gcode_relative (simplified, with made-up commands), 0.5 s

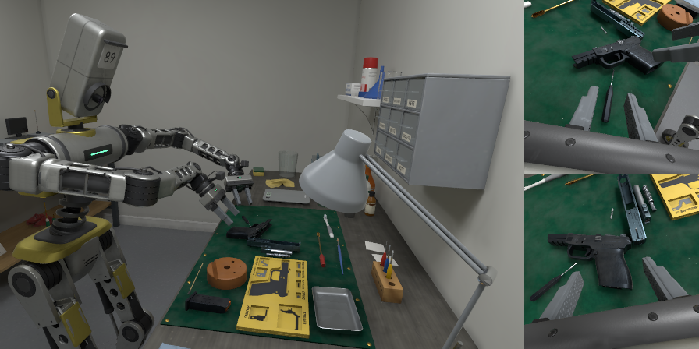R 475 173 960, 70 5 -71, 6 -100 0, 80. L 475 337 955, 46 -67 -57, -82 -57 0, 36. Base. Camera 782 -810 1401, -20 94 -27, 98 21 4

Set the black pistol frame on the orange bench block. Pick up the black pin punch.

T1 G91 G1 X3.4 Y3.1 Z-31.5
T2 G91 G1 X2.7 Y-5.9 Z-28.6 A0.0 B-0.1 C-0.8 S36.1
